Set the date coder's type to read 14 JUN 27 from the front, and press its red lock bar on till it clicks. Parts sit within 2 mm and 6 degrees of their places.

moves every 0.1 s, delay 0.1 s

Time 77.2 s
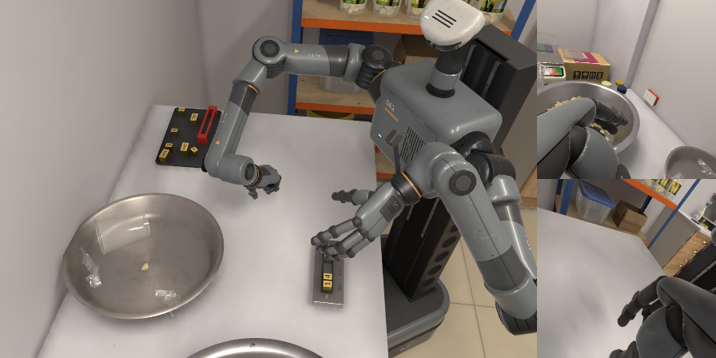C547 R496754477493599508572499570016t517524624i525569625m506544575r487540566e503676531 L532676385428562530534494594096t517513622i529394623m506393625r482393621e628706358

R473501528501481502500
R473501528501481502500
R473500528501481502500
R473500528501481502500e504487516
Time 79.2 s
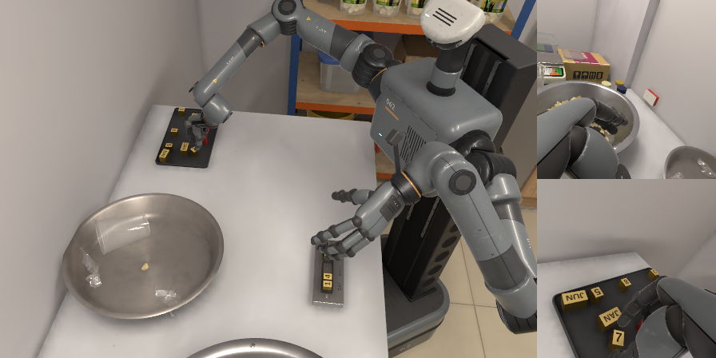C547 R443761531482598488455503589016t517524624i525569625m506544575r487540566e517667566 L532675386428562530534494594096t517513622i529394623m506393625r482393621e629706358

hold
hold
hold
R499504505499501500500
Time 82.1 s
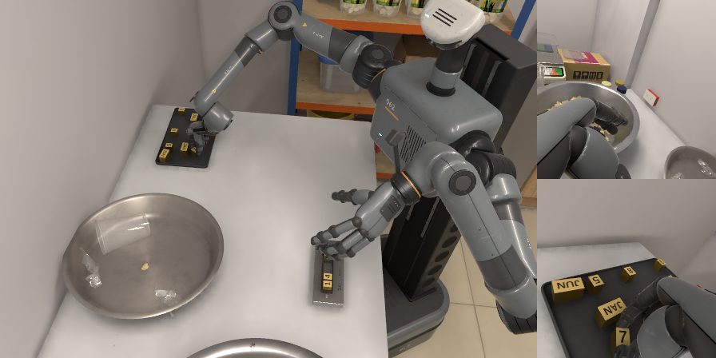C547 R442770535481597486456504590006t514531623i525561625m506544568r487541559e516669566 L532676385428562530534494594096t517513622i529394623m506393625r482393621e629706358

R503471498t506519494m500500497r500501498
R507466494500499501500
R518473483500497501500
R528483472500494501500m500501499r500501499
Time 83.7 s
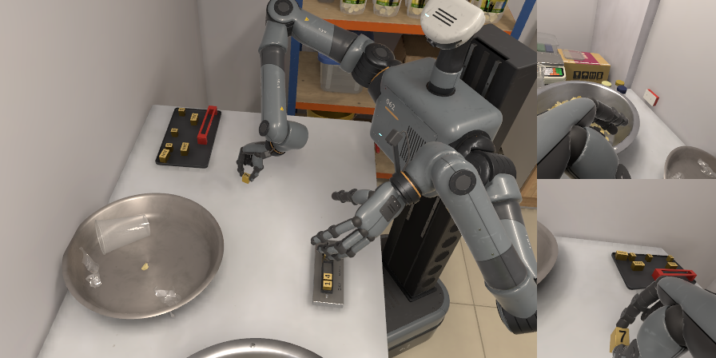C547 R492754488478595478428500570006t515530623i525561625m506545564r486543556e510662550 L532675385428562529533494594096t517513622i529394623m506393625r482393621e629705358

R538500465500492501500
R538499465499492502500t506520493i498480492
R538500464499492502500
R537500464499493501500
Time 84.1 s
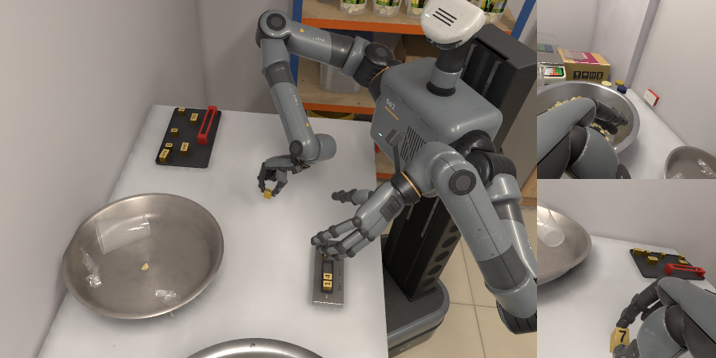C547 R509754472479594474420498560006t515530623i525561625m506545564r486543556e505665531 L532676385428562529533494594096t517513622i529394623m506393625r482393621e629705358

R537499464499493501500e499508450
R538499464499492501500e503508450
R538499464499492501500e506510452
R538500465498492501500e511509452
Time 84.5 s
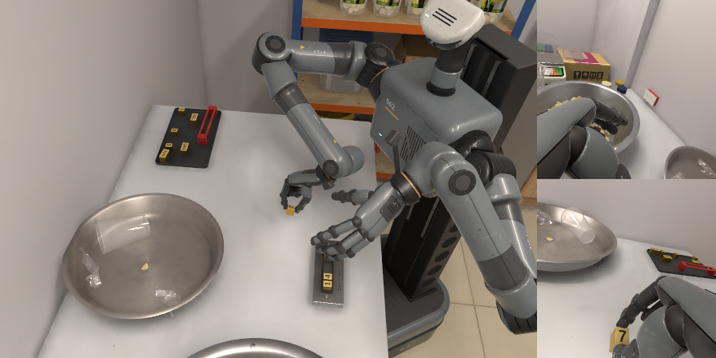C547 R525754457480594471414497551006t516531623i525562625m506545564r486543556e506670509 L532676385428562529533494594096t517513622i529394623m506393625r482393621e629706358

R536499466498492502500e518497449
R535499467499493502500e521496452
R531500471499494501500e521498461
R525502477499495500500e520494469
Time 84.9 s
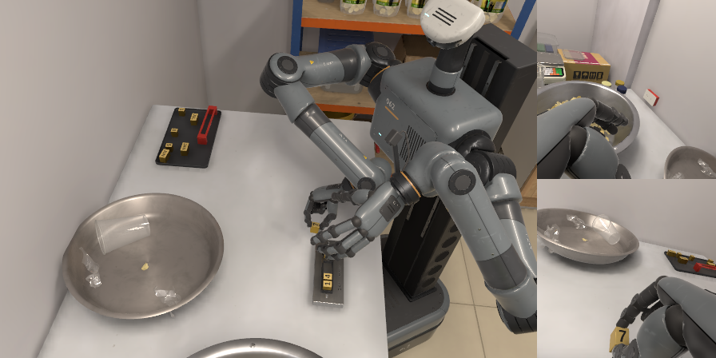C547 R541754442480593468409495542006t516531623i525562625m506545564r486543556e515669489 L532676385428562530533494594096t517513622i529394623m506393625r482393621e629706358

R515507486499496500500e516495478
R507510494
R502507498
hold
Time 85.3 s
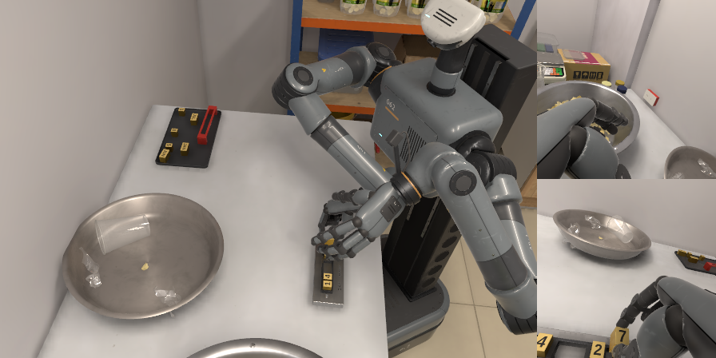C547 R547757436481592466408495538006t516531623i525562625m506545564r486543556e519669482 L532676385428562530534494594096t517513622i529394623m506393625r482393621e629706358

hold
hold
R501505500499503500500
R501510499499506499500
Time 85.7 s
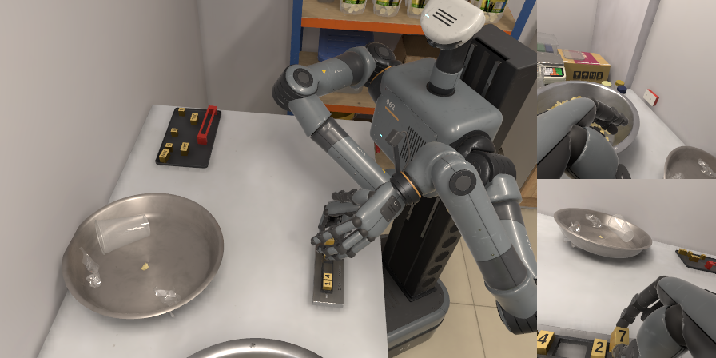C547 R547758436481592466408496539006t516531623i525562625m506545564r486543556e519670482 L532675385428562530534494594096t517513622i529394623m506393625r482393621e629706358

R500511499499505499500
R500509500
R500507501
R501505501
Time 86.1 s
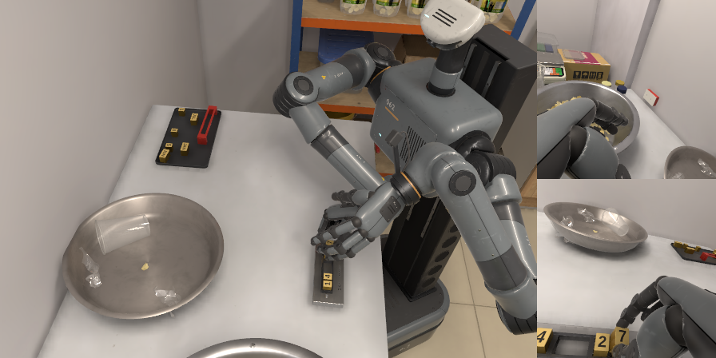C547 R547763436480592466410497544006t516531623i525562625m506545564r486543556e520674481 L532676385428562530534494594096t517513622i529394623m506393625r482393621e629706358

R501503501
R502501501
R502500502501500499500
R502500502502500498500t506519494
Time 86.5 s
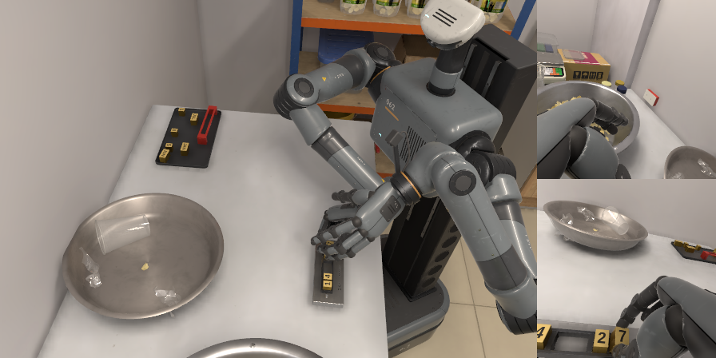C547 R547763436481592467410497544006t516531623i525562625m506545564r486543556e520674480 L532676385428562530534494594096t517513622i529394623m506393625r482393621e629706358

R500501500505500495500
R498503497508500492500
R497505497507500492500
R497505498505500493500
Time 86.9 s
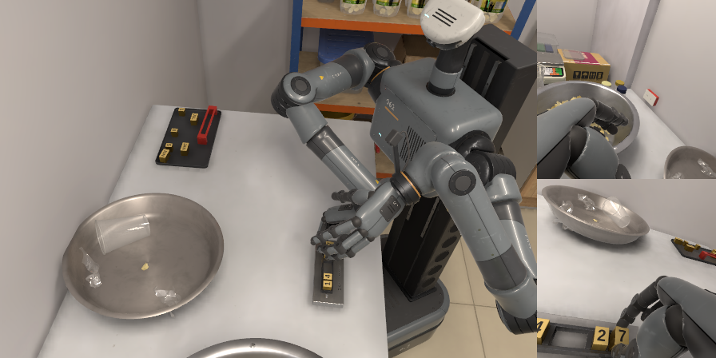C547 R547765436489596475410501544006t517531623i525562625m506545564r486543556e518675483 L532676385428562530534494594096t517513622i529394623m506393625r482393621e628706358

R498503498503500496500
R499502499502500498500
hold
hold
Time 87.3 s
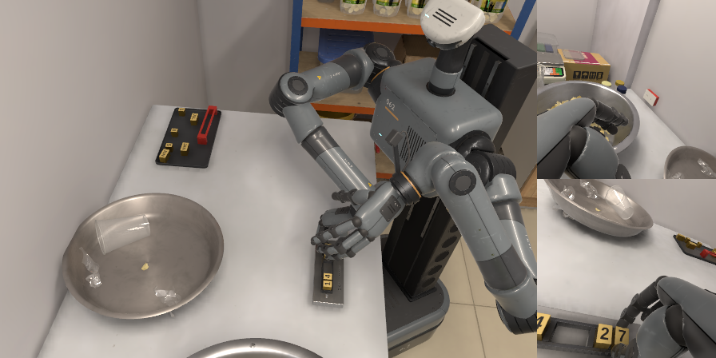C547 R546766436493597479410504544007t517530623i525562625m506545564r486543556e517676484 L532676385428562530534494594096t517513622i529394623m506393625r482393621e629706358

hold
R500500500t503510498i499489497
Rt500501500i500499500
Rt500499500i500501500
Rt500499500i500502500
Rt500498500i500502500
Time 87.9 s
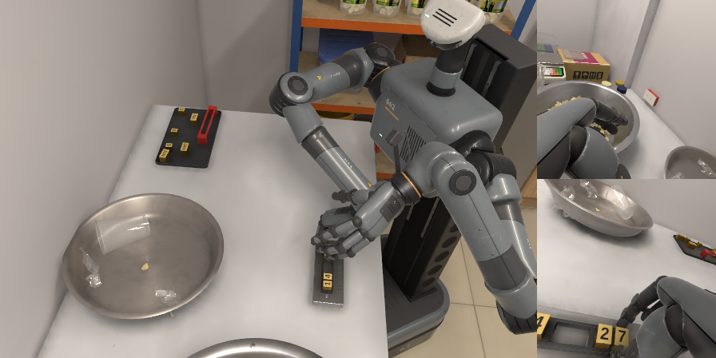C547 R546766436493597478410504544010t516528623i525564625m506545564r486543556e517676484 L532675385428562530534494594096t517513622i529394623m506393625r482393621e629706358

Rt500498500i500502500
Rt501495500i501504500m500499504r500499504
Rt501497500m500499507r500499505
Rm500499507r500499505
Rm500500506r500499506
R500495500m500500504r500499505
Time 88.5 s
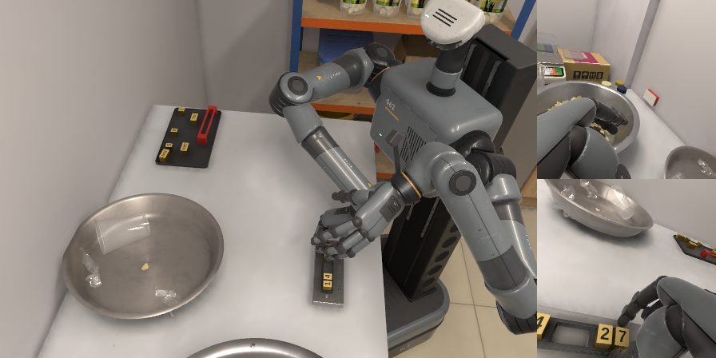C547 R546766436493597478410504544015t517524623i525568625m506543570r487541561e517676484 L532676385428562530534494594096t517513622i529394623m506393625r482393621e629706358

R500485500m500500503r500499504
R496476503t500499500i500501500
R489472509501500500500r500500501
R477476516
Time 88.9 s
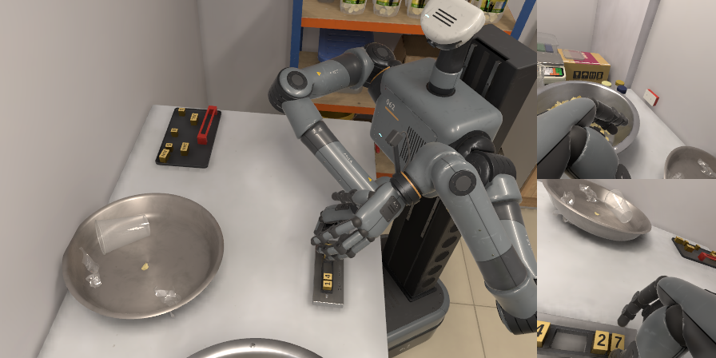C547 R545759437493597478410503544016t517524623i525569625m506543574r487540566e515669488 L532676385427562530534494594096t517513622i529394623m506393625r482393621e629706358

R465488525502501500500
R457497530503501500500
R455500532503501499500
R455501532
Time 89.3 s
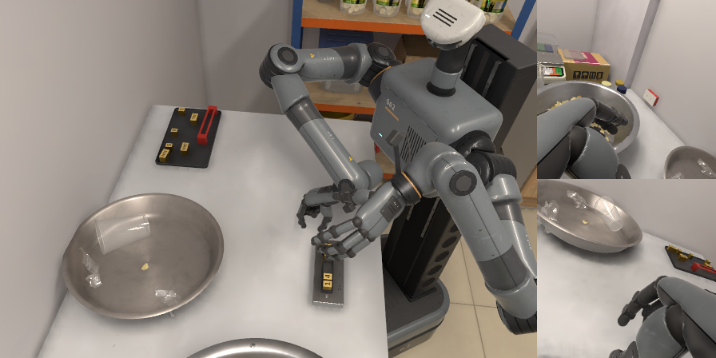C547 R532754446493598481410503544017t517523623i526569625m506543574r487540566e510664501 L532676385427562530534494594096t517513622i529394623m506393625r482393621e629706358

R456501532502501500500
R456500532503501500500
R455500532503501500500
R455501532503500500500
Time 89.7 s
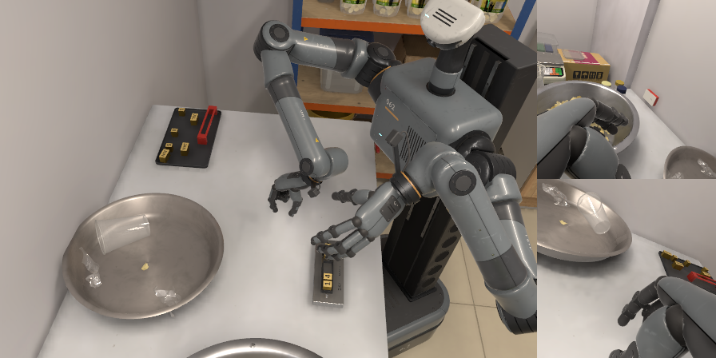C547 R510754461494599485411502546017t517523623i526569625m506543574r487540566e506660527 L532675385427562530534494594096t517513622i529394623m506393625r482393621e629706358

R456501532503501500500
R456500532502501500500
R456500531502501500500
R455500531503501500500
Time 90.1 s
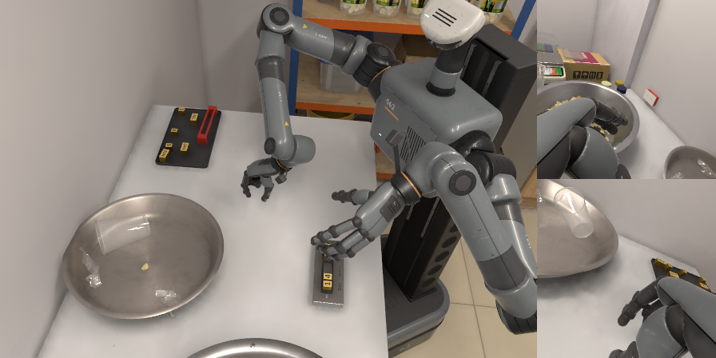C547 R491755475495599488411501547017t517523623i526569625m506543574r487540566e509659544 L532676385428562530534494594096t517513622i529394623m506393625r482393621e629706358

R456501532503501500500
R456501532502501500500
R456501532502501500500
R455500532502501500500
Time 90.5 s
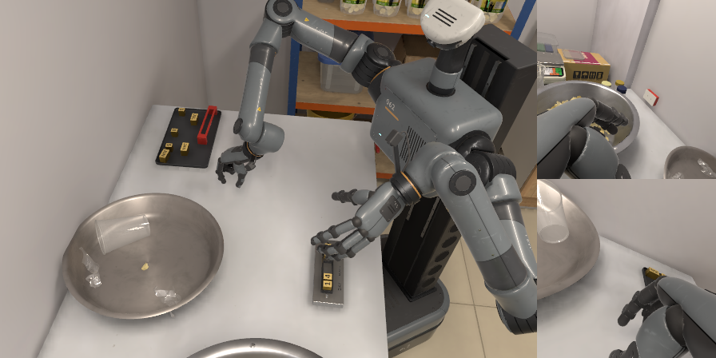C547 R472755488496600492412500548017t517523623i526569625m506543574r487540566e512660554 L532676385428562530534494594096t517513622i529394623m506393625r482393621e629706358

R456500532502500500500e505501511
R456501532503500500500
R456500531503501500500
R456500532502501500500
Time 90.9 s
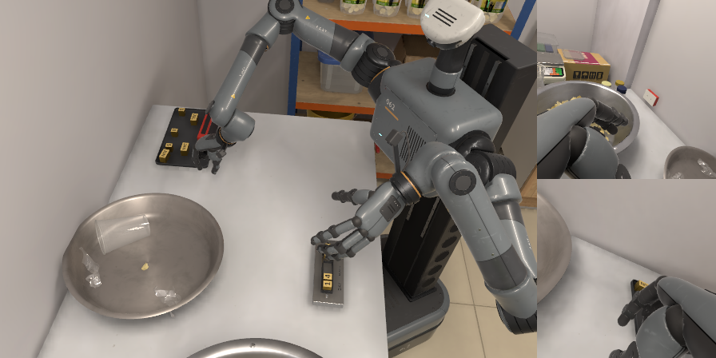C547 R452755502496600495412499548017t517523623i526569625m506543574r487540566e514661558 L532675385427562530534494594096t517513622i529394623m506393625r482393621e629706358

R456500532502501500500
R456501532502501500500
R457501530502501500500
R461502528502501501500
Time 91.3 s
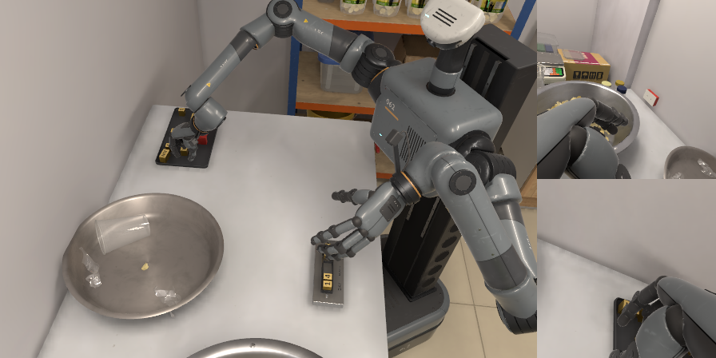C547 R433756516497600499413499550017t517523623i526569625m506543574r487540566e512665557 L532675385427562530534494594096t517513622i529394623m506393625r482393621e629706358

R467505523502501501500
R477510516
R490514507
R498512501
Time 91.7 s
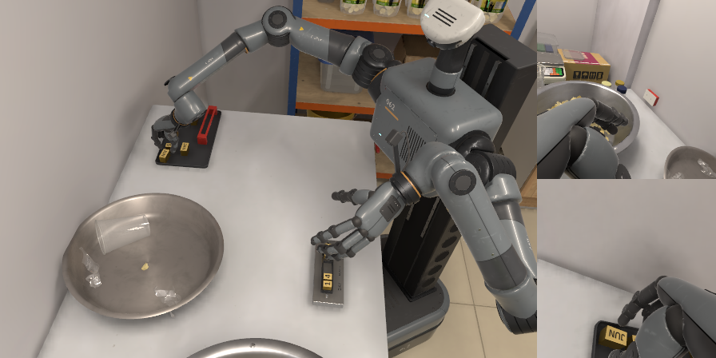C547 R420759525497600501414497550017t517523623i526569625m506543574r487540566e510671555 L532676385428562530534494594096t517513622i529394623m506393625r482393621e629706358

R500506499
hold
R501500500
hold
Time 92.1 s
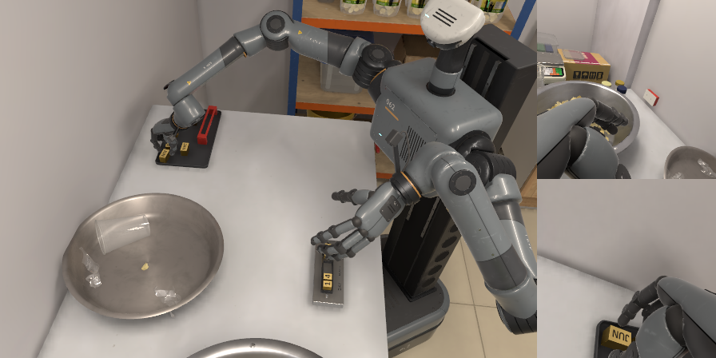C547 R420761525497600501414497550017t517523623i526569625m506543574r487540566e509671554 L532675385428562530534494594096t517513622i529394623m506393625r482393621e629706358

R498502503
R495505508
R493509511
R493512512
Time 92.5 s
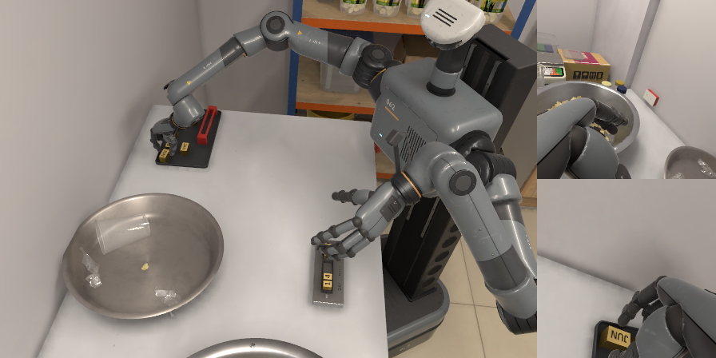C547 R419763527497600501414497550017t517523623i526569625m506543574r487540566e509673554 L532675385428562530534494594096t517513622i529394623m506393625r482393621e629706358

R495513509
R498513504
R500511501
R501508500
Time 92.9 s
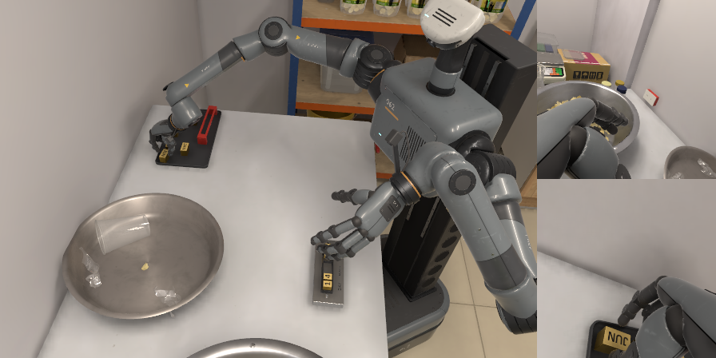C547 R417768530497600500414497550017t517523623i526569625m506543574r487540566e508677553 L532675385428562530534494594096t517513622i529394623m506393625r482393621e629706358

R500504500
hold
hold
R500500500t500503500i500496500
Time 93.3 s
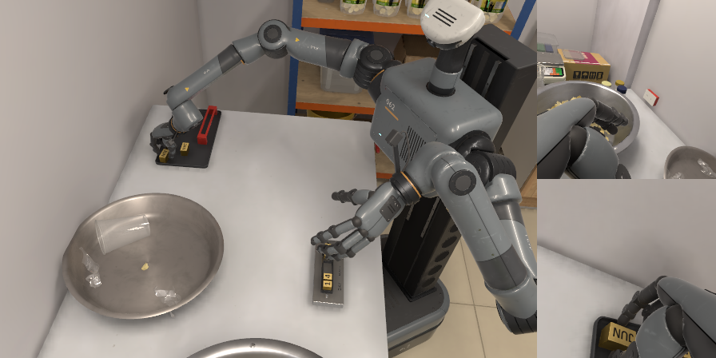C547 R417770530497600501414497550017t517523623i526569625m506543574r487540566e508677553 L532675385428562530534494594096t517513622i529394623m506393625r482393621e629706358

Rt500505500i500494500
Ri500494500
Rt500504500i500494499
Rt500503500i500499499
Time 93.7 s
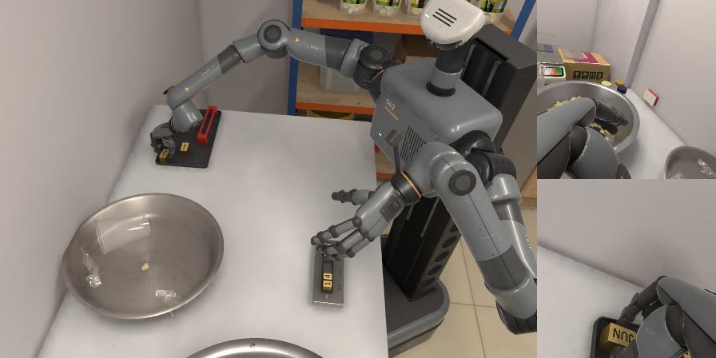C547 R417770530497600501414497551009t517528623i525564625m506543574r487540566e508677553 L532676385428562530534494594096t517513622i529394623m506393625r482393621e629706358

Rt500504500
Rt500506499i499492498r500500499
Rt501512496i498483495m500500497r500500497
Rt501512496
Rm500500497r500500497
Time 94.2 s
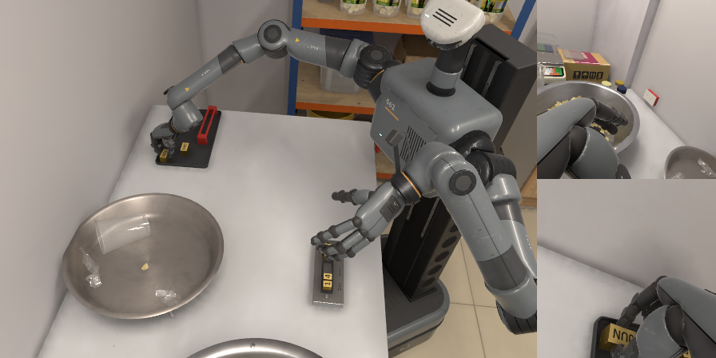C547 R417770530497600501414497550007t516530623i525563625m506543574r487540565e508677553 L532676385428562530534494594096t517513622i529394623m506393625r482393621e629706358

Rt503514496m500500497r500500497
Rm500500497
Rm500500497r500500497
R500498500
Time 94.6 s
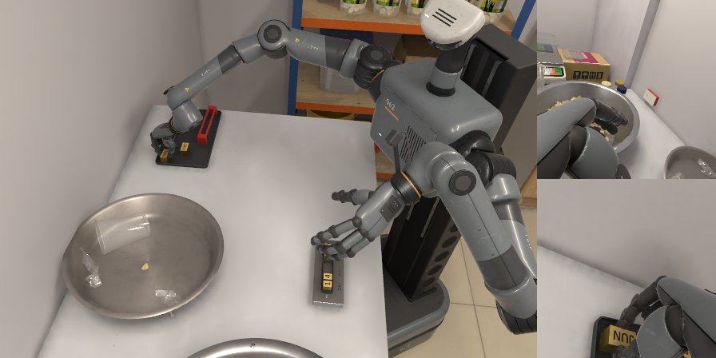C547 R417770530497600501414497551007t515529623i525561625m506544569r487540561e508678553 L532676385428562530534494594096t517513622i529394623m506393625r482393621e629706358

R500490500m500500497r500500497
R500479500e504485504
R503468497500502500500t504515496i499485495m500500497r500501498
R509464492500505500500t504517495i498483494m500501498
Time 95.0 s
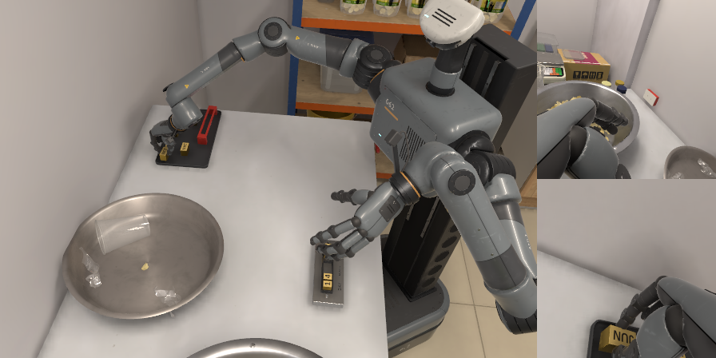C547 R417765530497600501414497551007t515529623i525561625m506544566r487540558e509672554 L532676386428562530534494594096t517513622i529394623m506393625r482393621e629706358

R517472484500511501500t504519494i498481493m500501498r500501499
R524484478500516501500t504521493i498480492r500501499
R527494475500519500500r500501499
R527498475500519500500t505521493r500501499
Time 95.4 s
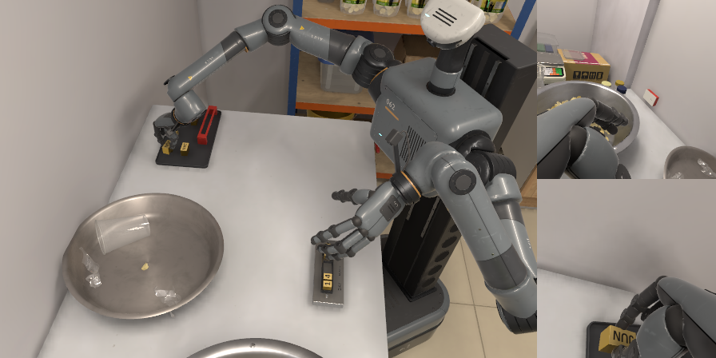C547 R425754523495600501425496566007t515530623i525561625m506545564r487542557e510666552 L532675385428562530534494594096t517513622i529394623m506393625r482393621e629706358

R528500475501519501500
R528500475501519501500
R528500474500519500500
R528499474500520500500
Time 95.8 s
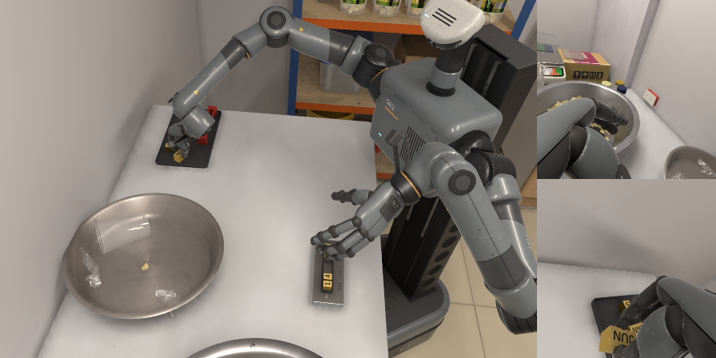C547 R437754512494600502446495584007t515530623i525561625m506545564r486543556e507666545 L532676385428562530533494594096t517513622i529394623m506393625r482393621e629706358

R529500475501520500500
R528500475501519500500
R528500475500519500500
R528500474500519501500
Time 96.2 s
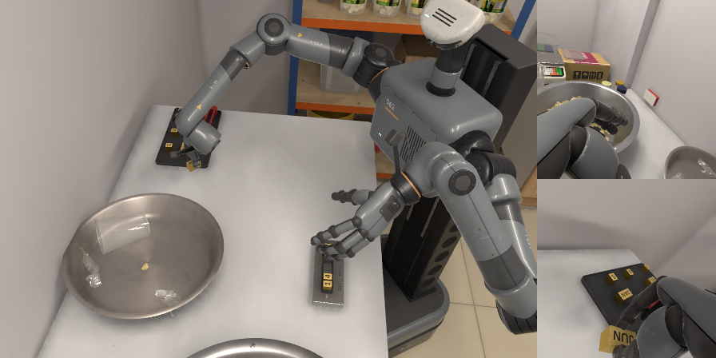C547 R447754503495600504469494595007t515530623i525561625m506545564r486543556e506667539 L532676385428562530533494594096t517513622i529394623m506393625r482393621e629706358

R528500474501519501500e497504477
R528500475501519500500e497505476
R528499475501519500500t506520494
R528500475500519500500
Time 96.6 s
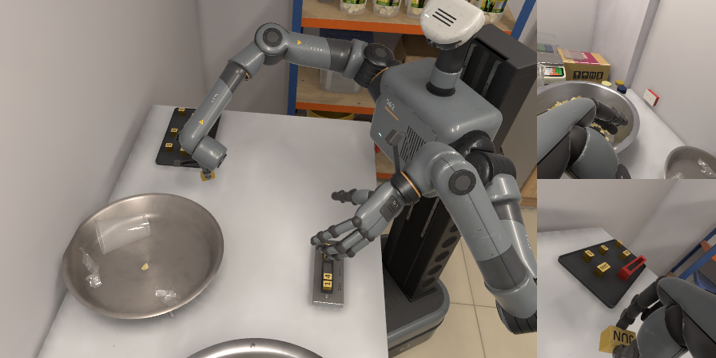C547 R461754491495600507501493600007t515530623i525561625m506545564r486543556e504669527 L532676385428562530533494594096t517513622i529394623m506393625r482393621e629706358

R528500475500519500500
R528500476501519500500
R528500476501519500500
R527499476500519500500
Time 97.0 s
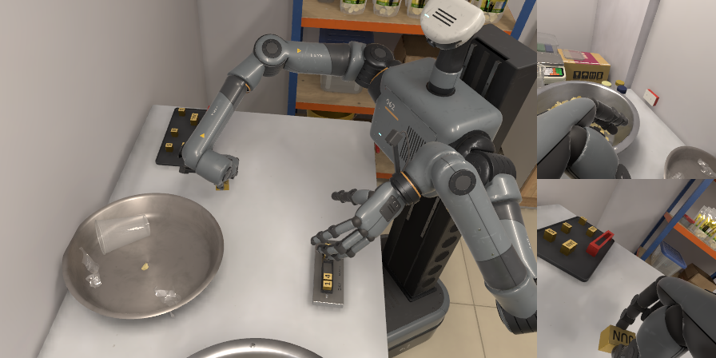C547 R473754481497600509529492595007t516529623i525561625m506545564r486543556e504674520 L532676385428562530533494594096t517513622i529394623m506393625r482393621e629706358

R527499476500518500500e501506486
R527499476501518500500e502503483
R527499475501519500500e502504483
R528500475500519500500e502505489
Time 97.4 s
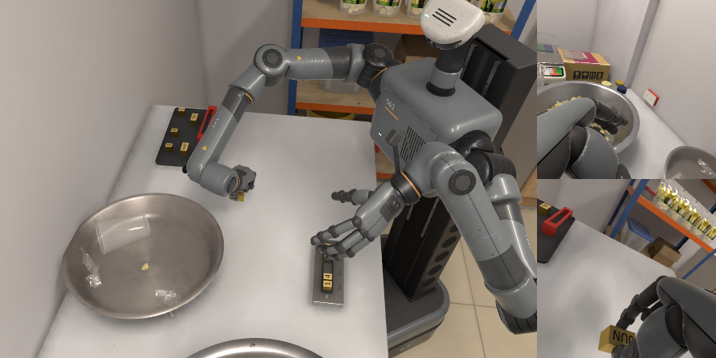C547 R485754470499599511554491584007t516529623i525561625m506545564r486543556e504676513 L532675385428562530534494594096t517513622i529394623m506393625r482393621e629705358

R527500476500519500500
R527499476501519500500
R527499476500519500500
R527500476500519500500t506521493
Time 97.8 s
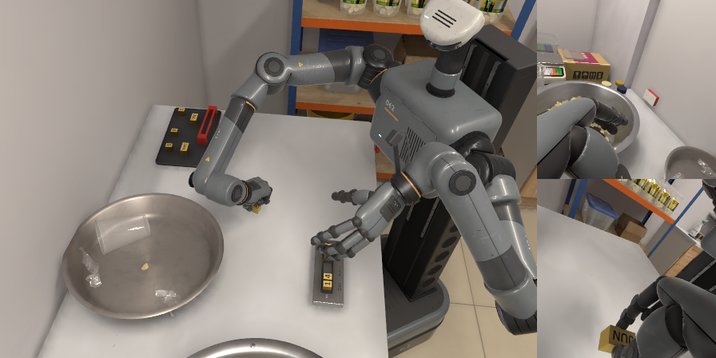C547 R496754461502599512573491567007t516529623i525561625m506545564r486543556e505679510 L532675385428562530534494594096t517513622i529394623m506393625r482393621e628706358

R528499476500519499500
R528499476500519499500
R527499476500518500500
R527500476501518500500
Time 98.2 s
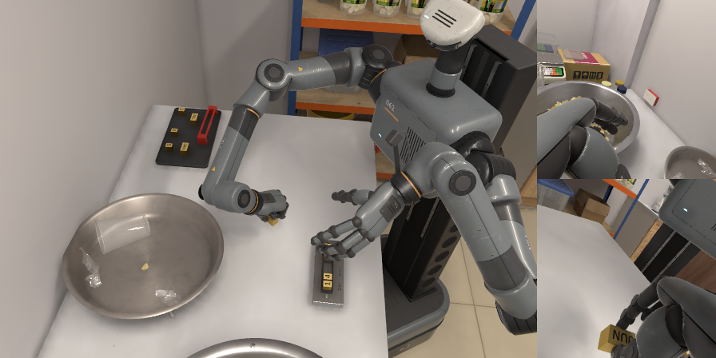C547 R509754449506599512591490541007t517529623i525561625m506545564r486543556e505683507 L532676385428562530534494594096t517513622i529394623m506393625r482393621e628706358

R527500476500519499500
R527499476500519499500
R527499476500519500500
R527499476500519500500
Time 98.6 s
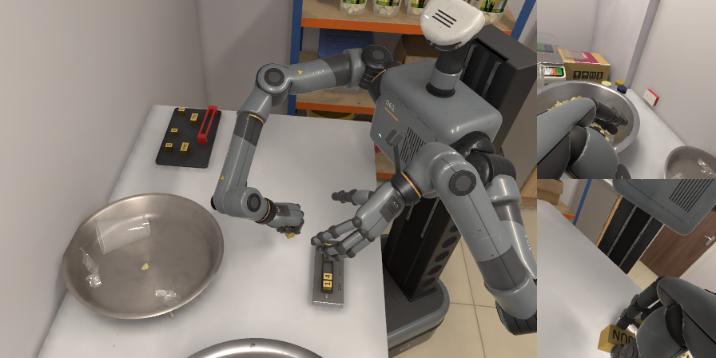C547 R521754439510599512598489514007t517529623i525561625m506545564r486543556e506685506 L532676385428562530534494594096t517513622i529394623m506393625r482393621e628706358

R527499476500519499500
R527499476499519499500
R527499476499519499500
R526499477499518499500
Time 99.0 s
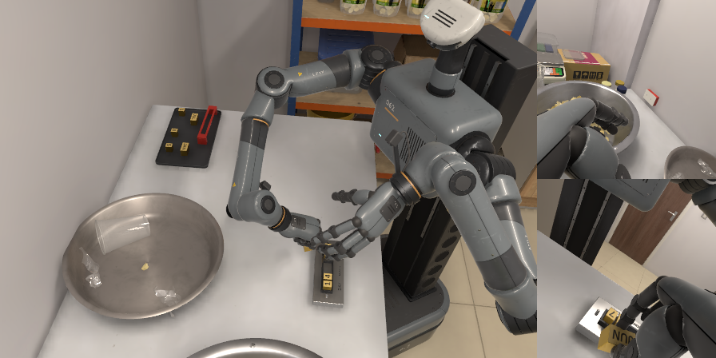C547 R533754428513599509598488485007t517529623i525561625m506545564r486543556e506687506 L532676385428562530534494594096t517513622i529394623m506393625r482393621e628706358

R523501480500516500500
R519502484500513500500
R512506490499509500500
R506510495
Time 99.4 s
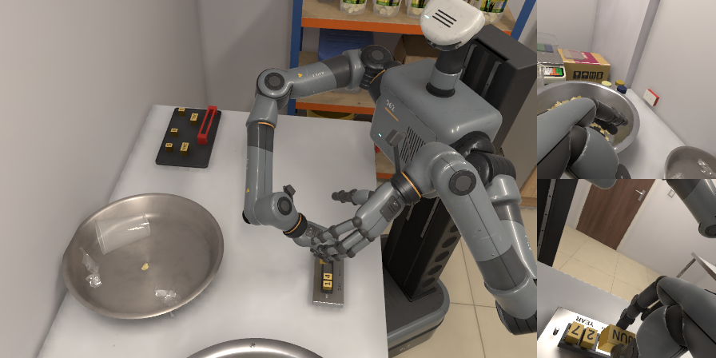C547 R543755420516599507593488464007t517529623i525561625m506545564r486543556e506688505 L532676385428562530534494594096t517513622i529394623m506393625r482393621e628706358

R502508498499502500500
hold
hold
hold
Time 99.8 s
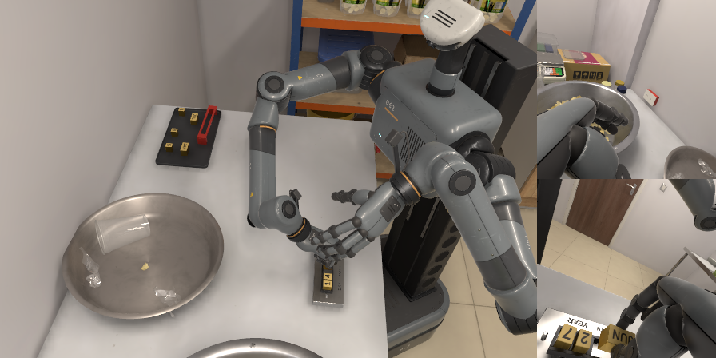C547 R543757419516599505591487461007t517529623i525561625m506545564r486543556e506689505 L532676385428562530534494594096t517513622i529394623m506393625r482393621e628706358

hold
hold
R502504501499499499500
R504508502499498498500
R503509501
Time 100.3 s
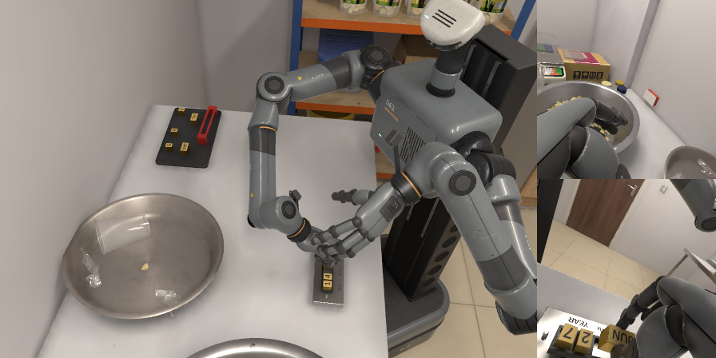C547 R544759419517598505592486463007t517529623i525561625m506545564r486543556e507691505 L532676385428562530534494594096t517513622i529394623m506393625r482393621e628706358

R501508500500499500500
R500506500
R500504500
R499502500
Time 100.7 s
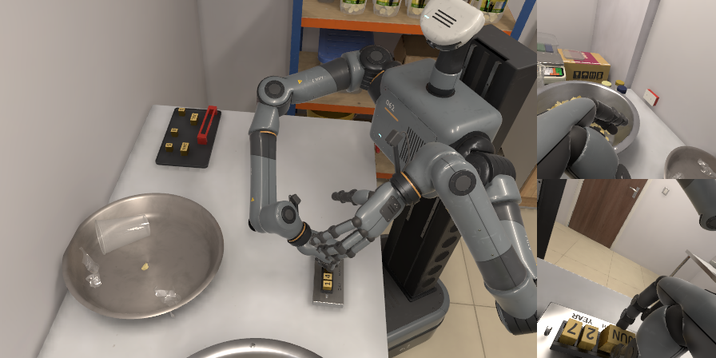C547 R544762419517598505592486464007t517529623i525561625m506545564r486543556e507693504 L532676385428562530534494594096t517513622i529394623m506393625r482393621e628706358

R499501499t503521493i498481492
R498501498
R499501498499500502500
R501502500498500505500
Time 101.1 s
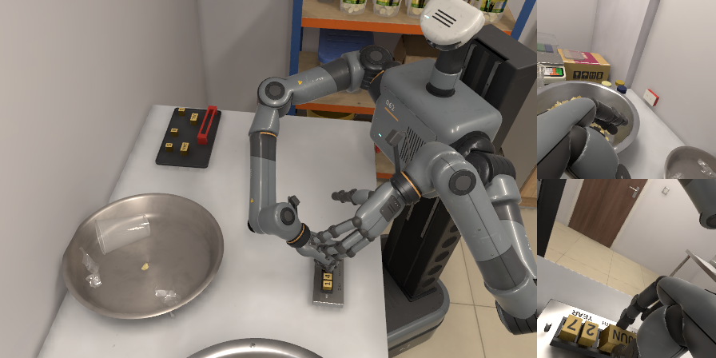C547 R544763418516599504592486464007t517529623i525561625m506545564r486543556e507693504 L532676385428562530534494594096t517513622i529394623m506393625r482393621e628706358

R503503502496500508500
R503504502496500508500
R503504502497500505500
R502503501499500503500
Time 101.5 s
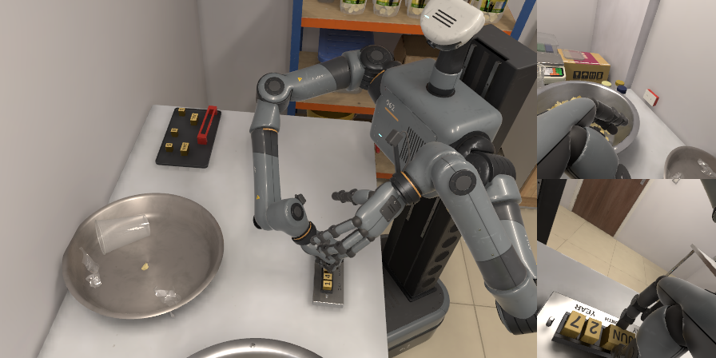C547 R545765419506600499593494464007t517529623i525561625m506545564r486543556e506690505 L532675385428562530534494594096t517513622i529394623m506393625r482393621e628706358

R501502501
R501501500
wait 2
Rt502511497i499490497
Rt501500500i500499500
